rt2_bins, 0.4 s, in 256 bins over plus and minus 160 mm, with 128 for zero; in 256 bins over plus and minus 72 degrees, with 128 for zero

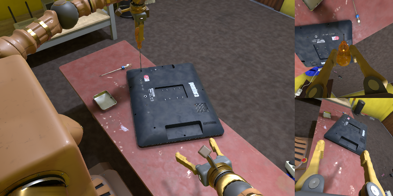R 434 -180 220, 27 84 -47, 96 -25 9, 100. L 622 385 267, 1 0 -100, 31 95 1, 31. Camera 111 -383 846, 39 55 -74, 81 -59 -1

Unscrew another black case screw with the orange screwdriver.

0 128 128 128 128 128 128 0 128 128 139 128 128 128 199
